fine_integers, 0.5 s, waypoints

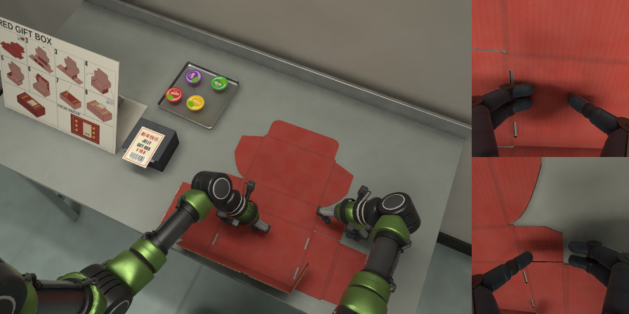R 576 -175 18, -1 13 -99, 3 -99 -13, 48, tips 0 -33 130, 12 32 130, -12 32 131. L 483 62 4, 7 -1 -100, 1 -100 1, 48, tips 0 33 130, 12 -32 130, -12 -33 130. Base. Camera 145 -101 1147, 40 21 -89, 42 -91 -2
57625,-17505,1802,-30076,-437,119,4817,0,-3297,12961,1151,3234,13042,-1152,3226,13073,48280,6240,404,31287,148,1067,4799,0,3288,12973,1151,-3154,13012,-1152,-3289,13047,0,0,0

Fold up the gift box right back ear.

58061,-17537,1601,-30162,-434,63,4822,0,-3300,12900,1151,3288,13079,-1152,3248,13075,48042,6490,-661,31346,118,1102,5914,0,3746,13244,1151,-3152,13002,-1152,-4492,13551,6,-5,-1
